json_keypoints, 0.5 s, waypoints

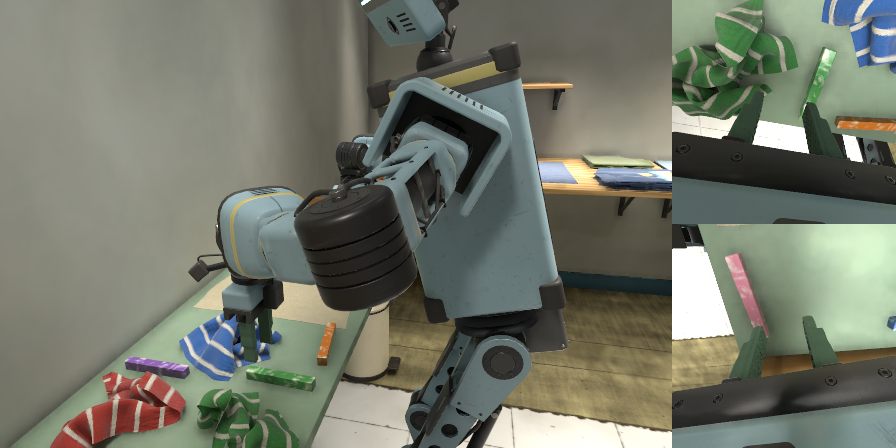R 287 -237 101, 0 0 -100, 99 14 0, 42. L 288 378 113, 0 0 -100, -2 -100 0, 45. Base. Camera -40 988 548, 28 -90 -32, -96 -28 -3
{"right": {"points": [286.0, -237.6, 220.7, 256.0, -241.4, 100.6, 317.1, -232.8, 100.9]}, "left": {"points": [287.6, 378.0, 233.2, 287.0, 345.9, 113.1, 288.0, 410.7, 113.2]}, "base": [0.0, 0.0, 0.000]}

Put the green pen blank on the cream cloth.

{"right": {"points": [246.0, -231.5, 169.9, 216.0, -234.3, 49.7, 277.1, -225.7, 50.1]}, "left": {"points": [279.8, 322.5, 171.6, 279.0, 291.9, 51.5, 280.5, 353.5, 51.7]}, "base": [-0.1, -0.1, 0.000]}
